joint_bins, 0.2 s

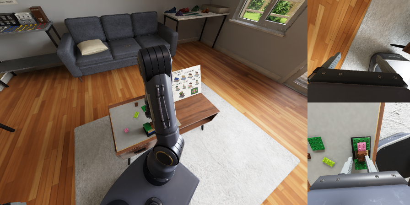R joints -11 27 -49 130 10 20 67, 296 -346 563, 0 0 -100, -95 32 0, 38. L joints 27 29 -5 97 -21 46 -17, 421 438 597, 0 0 -100, 0 -100 0, 110. Torso joints 227. Base. Head -49 50. Camera 22 -57 1244, 42 -48 -77, -75 -66 0

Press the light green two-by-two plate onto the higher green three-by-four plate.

147 134 138 97 125 149 109 89 128 128 128 128 128 128 128 255 128 128 128 128 128 128
